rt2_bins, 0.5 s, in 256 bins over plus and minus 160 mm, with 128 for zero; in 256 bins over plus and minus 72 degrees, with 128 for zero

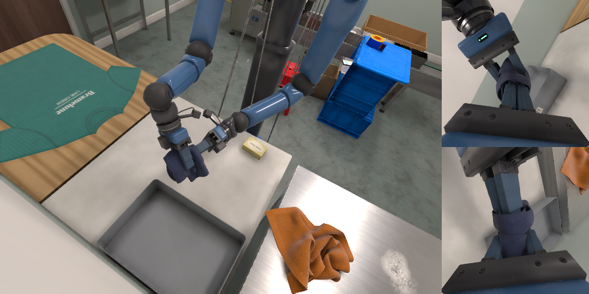R 618 7 182, 14 48 -86, 23 83 50, 37. L 584 11 188, 96 -27 0, -9 -32 -94, 7. Base. Camera 932 242 800, -56 -22 -80, -50 86 11

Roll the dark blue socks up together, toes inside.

0 128 128 128 128 128 128 182 128 128 128 128 128 128 255 128 128 128
